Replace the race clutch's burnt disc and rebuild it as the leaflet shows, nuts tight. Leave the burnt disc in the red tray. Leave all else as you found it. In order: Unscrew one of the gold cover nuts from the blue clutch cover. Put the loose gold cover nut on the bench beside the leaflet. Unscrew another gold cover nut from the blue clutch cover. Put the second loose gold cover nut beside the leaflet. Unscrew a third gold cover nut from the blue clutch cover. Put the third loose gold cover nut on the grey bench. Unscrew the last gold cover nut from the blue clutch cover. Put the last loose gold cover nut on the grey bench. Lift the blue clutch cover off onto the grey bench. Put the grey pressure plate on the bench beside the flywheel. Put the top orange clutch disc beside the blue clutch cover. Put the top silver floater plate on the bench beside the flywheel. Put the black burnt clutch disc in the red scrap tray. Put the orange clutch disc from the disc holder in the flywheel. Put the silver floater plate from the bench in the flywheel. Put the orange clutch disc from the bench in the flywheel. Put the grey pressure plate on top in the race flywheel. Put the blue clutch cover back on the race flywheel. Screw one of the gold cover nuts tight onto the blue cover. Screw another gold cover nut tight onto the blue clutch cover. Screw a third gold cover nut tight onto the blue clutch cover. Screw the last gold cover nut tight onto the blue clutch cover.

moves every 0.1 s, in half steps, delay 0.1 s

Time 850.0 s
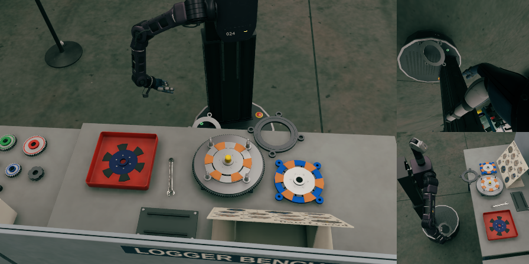C555 R436874585596527492483579558081t512489603i520589604m505589605r492534555l482533550e416779590

R502546499e501548497
R502544499e499546498
R501544497e499546498
R502546499e500548500
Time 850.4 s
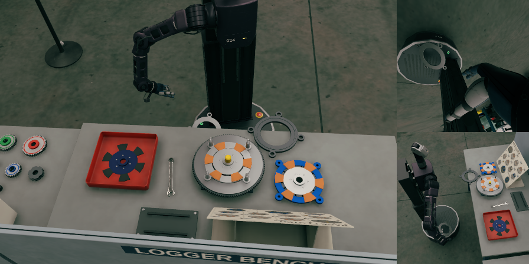C555 R436884585596527492483579558081t512489603i520589604m505589605r492534555l482533550e416788590

R502548499e502550499
R502548499e502550499
R502546499e502550499
R502544499e500546500
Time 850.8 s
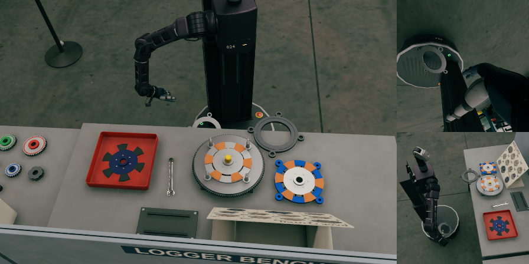C555 R436893585596527492483579558081t512489603i520589604m505589605r492534555l482533550e416798590

R502546499e500548500
R501546497e500548500
R501548497e502550499
R502546499e500548500
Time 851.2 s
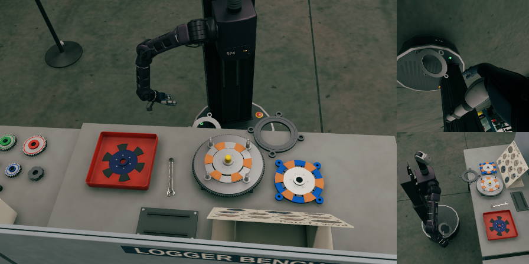C555 R436902585596527492483579558081t512489603i520589604m505589605r492534555l482533550e416807590

R502544499e498546501
R502540499e494540500
R502532499e494534500
R502524499e496526501
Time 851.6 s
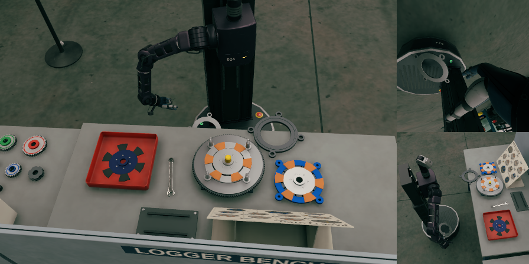C555 R436911584596527492483579558081t512489603i520589604m505589605r492534555l482533550e415815590

R502518499e500520500
R502512499
hold
hold
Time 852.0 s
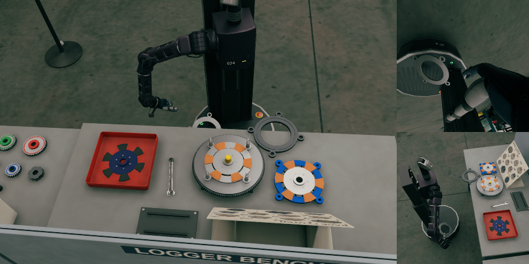C555 R436914585596527492483579558081t512489603i520589604m505589605r492534555l482533550e414819591

hold
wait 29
R502502499
R502512499e500516500
R502528499e500530500
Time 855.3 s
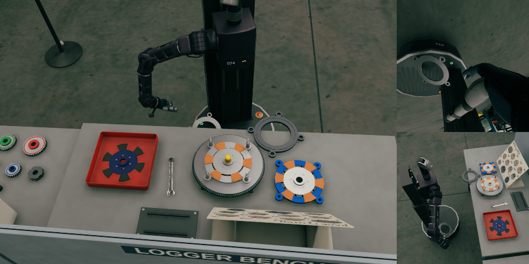C555 R436915585596527492483579558081t512489603i520589604m505589605r492534555l482533550e415820591

R500544500e500546500
R499554498e504556499
R502560499e507564497
R502554499e506558498
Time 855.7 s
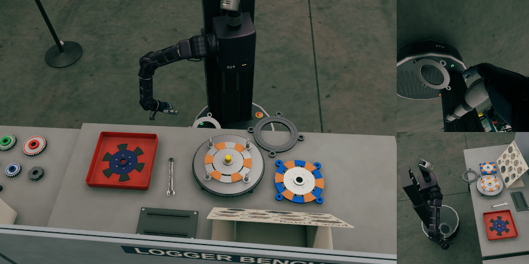C555 R436923585596527492483579558081t512489603i520589604m505589605r492534555l482533550e415827590

R502548499e504550499
R499542498e500544500
R502542499e498544501
R502544499e498546501
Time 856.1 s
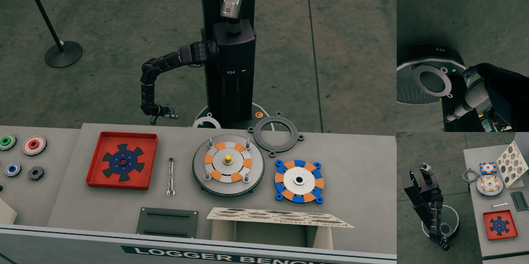C555 R436934585596527492483579558081t512489603i520589604m505589605r492534555l482533550e416840590

R502548499e502550499
R500546500e502550499
R502544499e500546500
R502540499e496542501
